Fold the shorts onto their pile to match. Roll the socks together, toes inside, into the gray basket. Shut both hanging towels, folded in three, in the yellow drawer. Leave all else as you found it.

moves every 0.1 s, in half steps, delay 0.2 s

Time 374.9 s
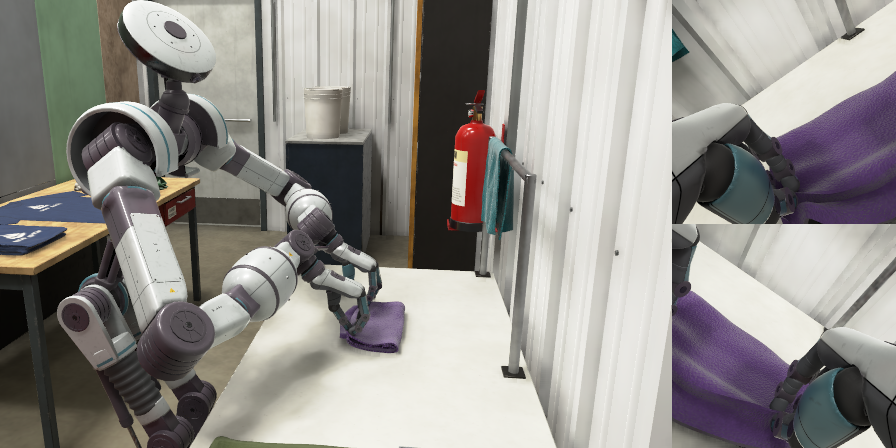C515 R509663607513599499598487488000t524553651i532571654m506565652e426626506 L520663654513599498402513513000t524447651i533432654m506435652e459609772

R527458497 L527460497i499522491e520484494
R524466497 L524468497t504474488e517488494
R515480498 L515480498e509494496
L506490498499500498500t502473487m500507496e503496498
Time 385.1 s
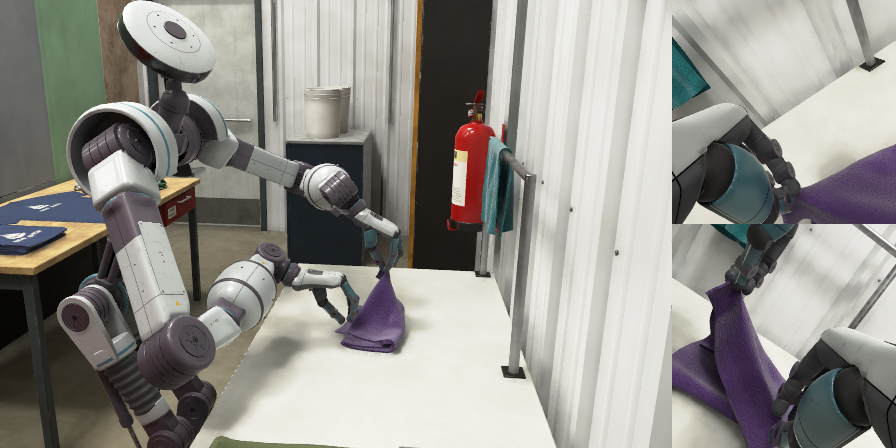C515 R506663621545589495588454489016t521539654i530576655m506575654e423637516 L534639652509600499401509513000t522445651i533435654m506435652e470600768

R512490500499500491500
R510498501m500504500
R507508500
R504514500
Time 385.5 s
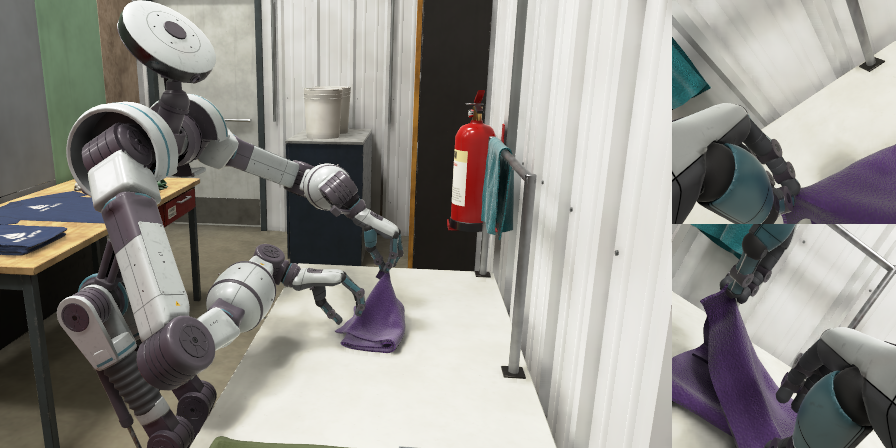C515 R508661621551586494585449489043t521526653i530589655m506589654e422638516 L534639652509600499401509513000t522445651i533435654m506435652e470600768

R503516501
R500518500
R500518500e500500500
R500516500
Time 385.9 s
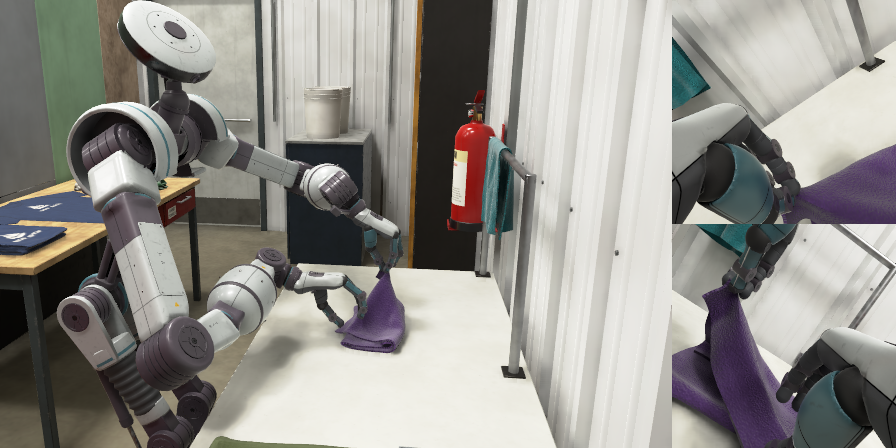C515 R509663621551586494585449489044t521526653i530590655m506590654e422638516 L534639652509600499401509513000t522445651i533435654m506435652e470600768

R500514500
R500512500
R499510498 L498502501
R500508496 L496508500
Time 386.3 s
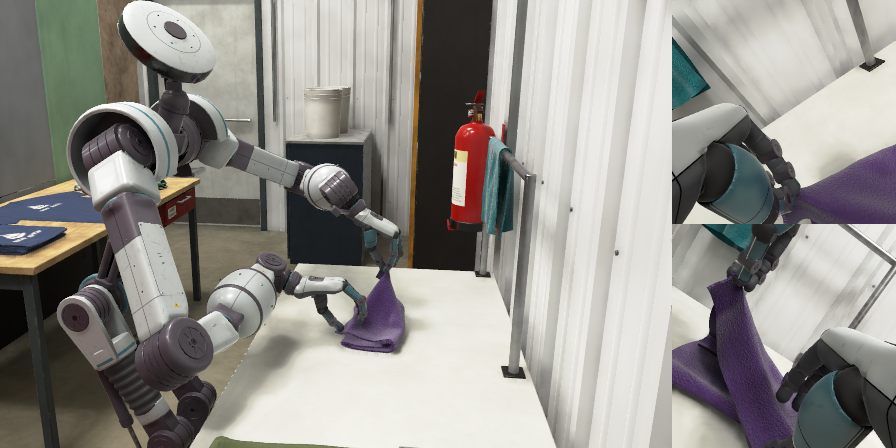C515 R508666621551586494585449489042t521527653i530590655m506590654e421638516 L534639652509600499401509513000t522445651i533435654m506435652e470600768

R497508492t500497500 L493514500499500498500
R496506491t500496500 L490518499
R494506490t499494501 L488520500501500497500
R491504487 L486522500501500497500
